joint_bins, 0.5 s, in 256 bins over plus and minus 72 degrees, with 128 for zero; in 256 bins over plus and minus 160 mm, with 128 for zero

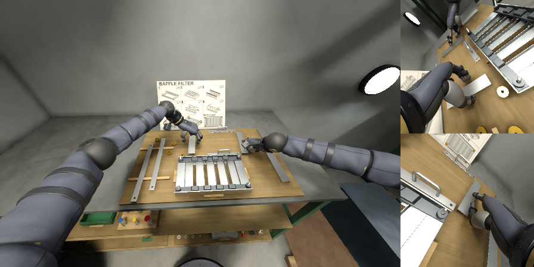R joints 81 56 -99 104 48 -53 62, 581 -256 871, 0 0 -100, 100 4 0, 41, tips 26 83 90, 25 136 105, 4 143 111, -10 38 59, -21 38 54. L joints 76 15 -75 48 105 -71 -65, 645 43 902, 0 0 -100, 1 100 0, 45, tips 15 -17 124, 24 -76 125, 6 -76 125, -9 -41 66, -21 -39 60. Torso joints 682. Base. Camera 135 -1 1402, 76 0 -65, -1 -100 0

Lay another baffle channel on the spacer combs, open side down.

131 128 128 131 130 124 129 109 128 128 128 128 128 128 129 127 129 128 128 128 128 128 128 128 128 128 128 128 128 128 118 128 128 128 128 128 128 128 128 128 128 128 128 128 128 128 127 128 128 128
